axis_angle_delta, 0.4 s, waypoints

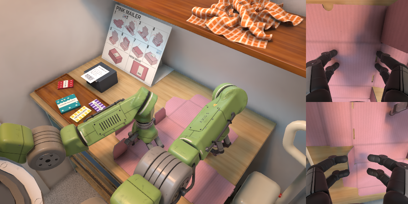R 635 -133 869, 1 13 -99, 1 99 13, 41, tips 18 -27 128, 18 31 131, -18 31 131, -18 -26 128. L 496 39 817, 0 -1 -100, 1 100 -1, 95, tips 18 55 147, 18 -56 146, -18 -55 146, -18 56 147. Base. Camera 146 -325 1580, 51 48 -71, 68 -73 0

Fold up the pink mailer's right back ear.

right position: 0.2 4.2 -1.0; rotation: 0.77 0.62 -0.14 0.6; gripper: 4.3; thumb: 0.0 -0.2 0.3; index: 0.0 0.0 0.0; middle: 0.0 0.0 0.0; ring: 0.0 -0.5 0.4
left position: -0.2 0.1 -1.2; rotation: 0.54 0.76 -0.37 0.7; gripper: 9.3; thumb: 0.0 -0.2 0.0; index: 0.0 0.0 0.1; middle: 0.0 0.1 0.1; ring: 0.0 -0.8 0.1
base: 0.0 0.0 0.0
